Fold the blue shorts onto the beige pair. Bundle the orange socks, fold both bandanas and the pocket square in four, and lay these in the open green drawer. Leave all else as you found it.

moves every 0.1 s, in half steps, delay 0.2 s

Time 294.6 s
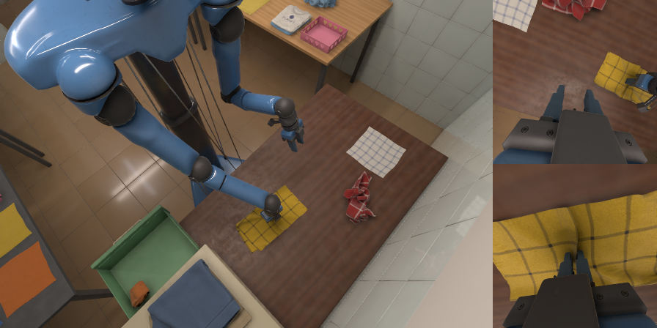C565 R504807319501600500423500436006e437712343 L535747382528594480442500419039e463723442

hold
R496508500500500500495
hold
R498506502
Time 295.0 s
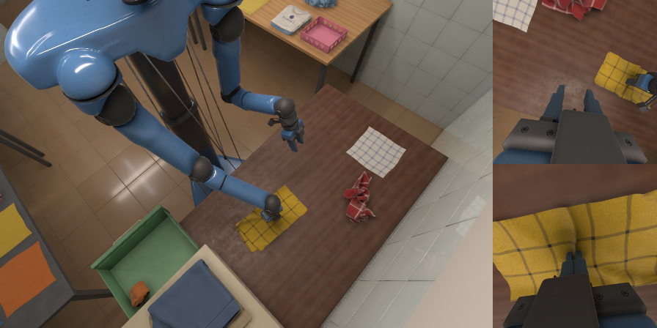C565 R504807319501600500423500436002e437712343 L535747382528594480442500419039e463723442

hold
hold
hold
hold
hold
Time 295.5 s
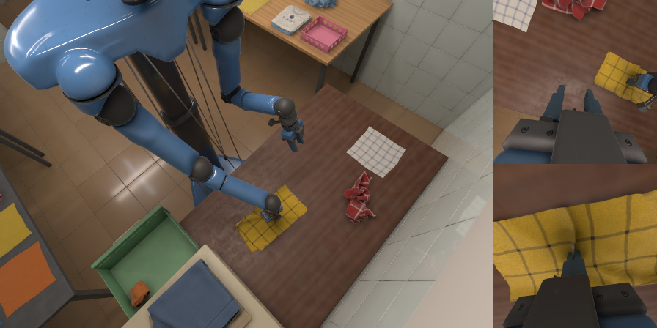C565 R504807319500600500423500437002e437712343 L535747382528594480442500419039e463723442

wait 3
R498494500
R498486500
R498472500
R498460500
R498456500500498500500
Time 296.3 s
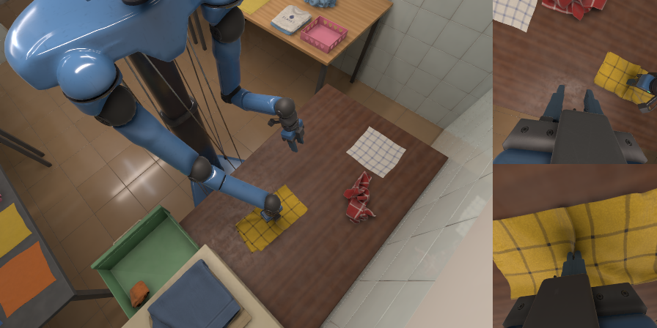C565 R504805319500600500423500437002e434713344 L535747382528594480442500419039e463723442

R500454500498498498500
R500456500496498498500
R502454500496498496500
R500456500496498496500
